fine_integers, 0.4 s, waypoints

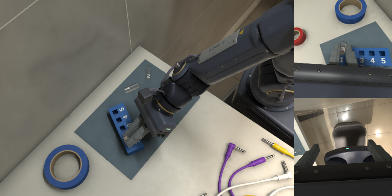R 371 66 259, 0 0 -100, 0 -100 0, 110. L 234 566 64, 19 74 -65, 92 -36 -15, 12. Camera 13 712 799, 33 -31 -89, -72 -70 -2
37126,6619,25922,31399,-20,-38,11000,23431,56608,6403,-20512,-12931,-8108,1173

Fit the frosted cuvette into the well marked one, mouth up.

37146,6633,25912,31409,-21,-24,11000,22698,56308,5287,-19644,-13276,-10107,915
